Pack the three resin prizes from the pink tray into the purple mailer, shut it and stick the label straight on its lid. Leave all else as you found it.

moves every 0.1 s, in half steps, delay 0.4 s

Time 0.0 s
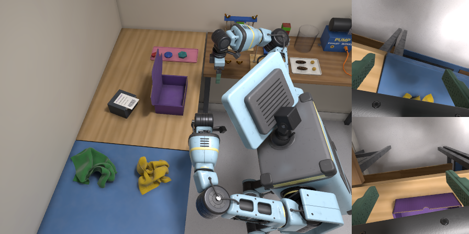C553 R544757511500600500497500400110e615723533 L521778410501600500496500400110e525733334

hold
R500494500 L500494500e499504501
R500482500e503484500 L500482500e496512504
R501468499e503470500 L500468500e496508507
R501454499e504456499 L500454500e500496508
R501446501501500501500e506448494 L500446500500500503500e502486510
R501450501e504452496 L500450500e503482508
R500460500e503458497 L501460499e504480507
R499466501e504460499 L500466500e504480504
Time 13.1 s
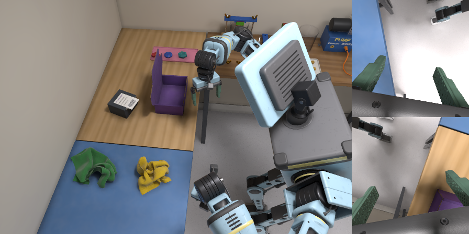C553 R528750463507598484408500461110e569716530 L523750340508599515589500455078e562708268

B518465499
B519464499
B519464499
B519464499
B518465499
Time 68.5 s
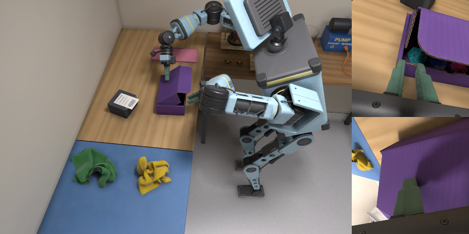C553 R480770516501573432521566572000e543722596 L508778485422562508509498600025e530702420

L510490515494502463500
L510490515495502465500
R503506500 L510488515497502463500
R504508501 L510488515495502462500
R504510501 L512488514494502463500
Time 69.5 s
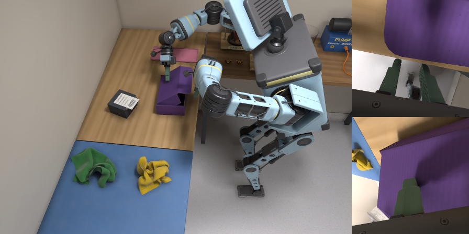C553 R480771515500573432521566572000e543723596 L517774493481598503513500599030e531699417

L507492507498500482500
L503496503498500490500
hold
L500500500
hold
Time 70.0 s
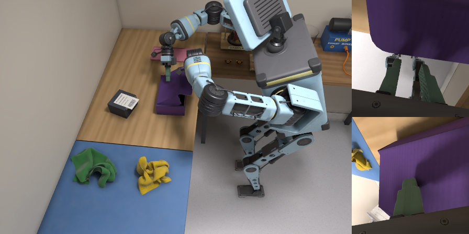C553 R481771515500573432521566572000e543723597 L520770497511599498515500599030e529704422

L499500501
L492500509500496500500
L483500514500490500500
L479508516500488503500
L479518516502490507500
L480526509502494510500
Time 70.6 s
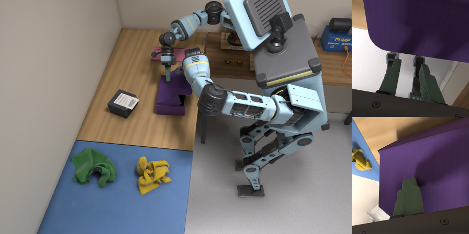C553 R481771515500574432521566572000e543723597 L520770498514599498515500599030e528705423

L480532503502498513500
L475534503502500513500
L472532503502500513500
L466526503502500516500
L462520505502500516500e500500506
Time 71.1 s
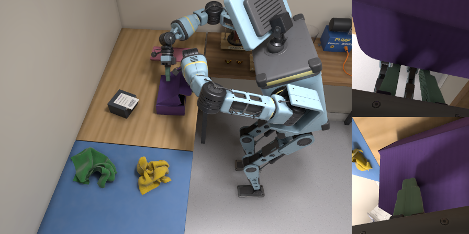C553 R481771515500573432521566572000e543723597 L515774501509600499507500600030e528707427

L459512505502500516500e502496507
L463504503502500513500e502494507
R506512500 L473498502e501494504
R508516500 L487498502501500504500
R511520500501498499500
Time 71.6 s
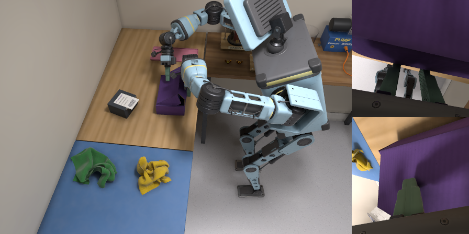C553 R480771516500573432521566572000e543723597 L507782501497600500507500600030e527709428

R511520500
R511522500
R511522500
R508520500
R507516501
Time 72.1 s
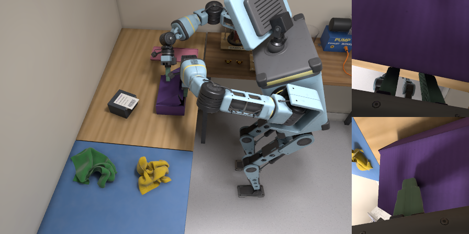C553 R481772515500573432520567571000e543723597 L504783502492600501507500600030e527708429

R506514500 L496500499
R506512500
hold
hold
R504506501
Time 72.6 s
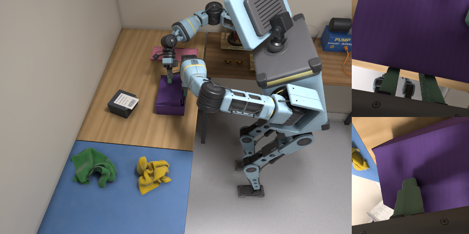C553 R483775515500573432520567572000e544725598 L504782502492600501507500600030e528708429

hold
L499498499
L507490498500500500500
L520480497500500497500
R504510501 L532462495498498493500
R507514501 L540448497498500490500
R507518501 L534450500500500492500
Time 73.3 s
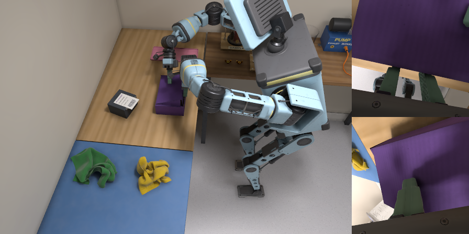C553 R483776515500573432520567572000e544725598 L504782502492600501507500600030e528708429

R507520501 L521462498498500493500
R504522501 L510480498
R504522501
R503520503
R503518503
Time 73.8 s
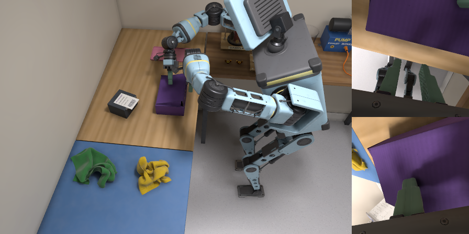C553 R484778515500573432520567572000e544726598 L512772501498600501507500600030e529703427

R503516503
R503514503 L500500500
hold
hold
hold
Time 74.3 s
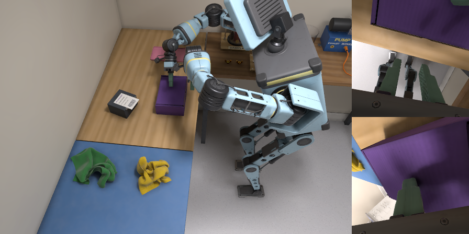C553 R484782515500573432520567572000e544728599 L513769501500600500507500600030e529702427

hold
R503498506 L487498496499508504538
R502486510503500500500 L473496490494520509500
R500466523506498503500 L456494485490534516500
R498450534510496507500 L443494481486544523500
R494454550514492511500 L435494478485550527500
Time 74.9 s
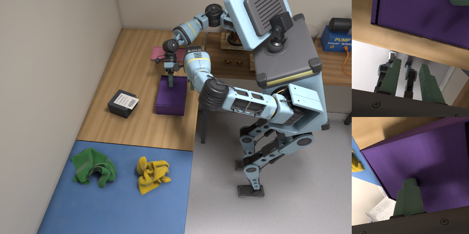C553 R484782515500573432520567572000e544728599 L513769501499600500508500600031e529702427

R492468557517490514500 L432494478483554529500
R491480547513490513500 L430494480483554529500
R495486531510494510500 L428494480483554529500
R497494517 L428496480483554529500
L432498481483554529500
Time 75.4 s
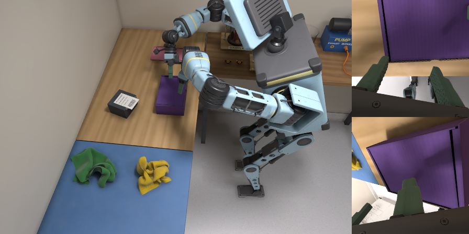C553 R484773524498578438513562578000e547722602 L498768496479597493543516589068e530700427

L433500483485554527500e502498475
R501502499500498500500 L432500484485554527500
L432500484483552529500
R499498499500500500500 L435502484485552530500
L435506484483554529500
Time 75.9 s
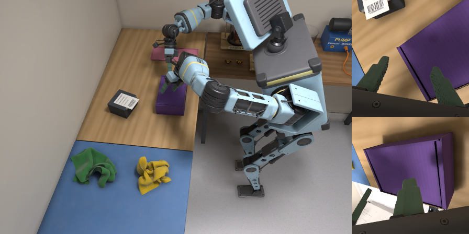C553 R482770530496582443506557582000e549719604 L479767491451587497573543553068e530700422

L435508484485554527500
L438508487485552527500e501518467
L443508487486548526500e501514476
L457504492489538520500e501512482
R501502501 L472504495493526513500
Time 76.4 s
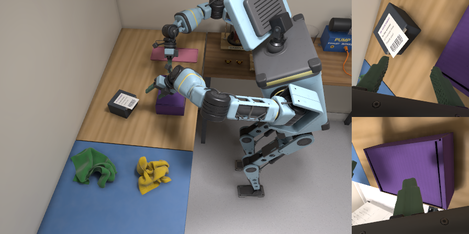C553 R482770530496582443506557582000e548719604 L460767486432572515573568505068e530702413

L486500497497512506500
hold
hold
hold
L487514502500500500500
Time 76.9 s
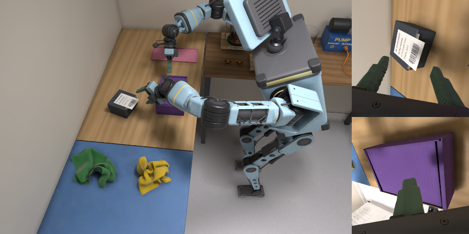C553 R482770530496582443506557582000e549719604 L448769484429562533556579474068e530706408

L475530503
L460546506
L451550511500502500500
L454540513
L461522515
L466512515e493532530
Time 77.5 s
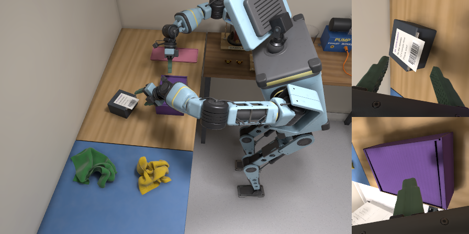C553 R483770530496582443506557582000e549719604 L446772484429562534556579474068e529709409

L472512512
L483508506
hold
hold
L501500501500500500460
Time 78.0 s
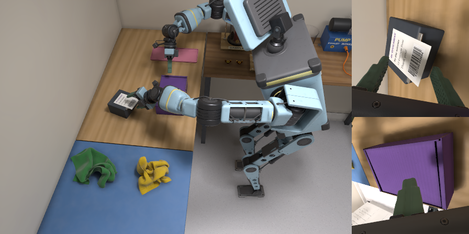C553 R483770530496582443506557582000e549719604 L434781488429562534556579473068e526719420

L500500500500500500460
L500500500500500500460
L500500500500500500460
L499498501501500501466
hold
